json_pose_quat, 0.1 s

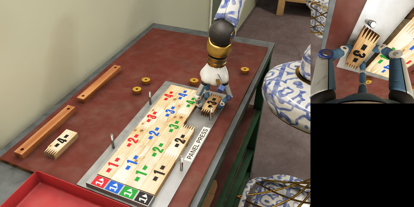R 371 183 37, 8 1 -100, 100 0 8, 53, tips 0 -36 146, 28 19 146, -29 18 146. Base. Camera 89 1117 722, 38 -72 -58, -90 -44 -3
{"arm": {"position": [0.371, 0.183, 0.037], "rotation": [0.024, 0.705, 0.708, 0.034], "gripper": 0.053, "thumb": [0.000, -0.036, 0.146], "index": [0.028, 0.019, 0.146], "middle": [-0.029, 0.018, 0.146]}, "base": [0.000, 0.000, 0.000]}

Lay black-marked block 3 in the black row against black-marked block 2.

{"arm": {"rotation": [0.032, 0.704, 0.708, 0.041], "gripper": 0.039, "thumb": [0.000, -0.032, 0.146], "index": [0.026, 0.016, 0.146], "middle": [-0.027, 0.015, 0.146]}}
